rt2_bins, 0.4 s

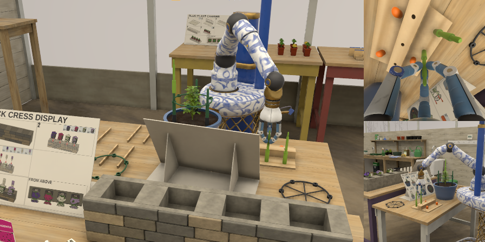R 399 401 114, 0 0 -100, 94 35 0, 7, tips 0 -12 147, 11 6 147, -8 5 148. Base. Camera 1725 886 769, -76 -53 -39, -57 82 0

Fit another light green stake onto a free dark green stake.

0 128 127 156 128 128 128 255 128 138 123 116 121 121 141 121 120 128 128 128
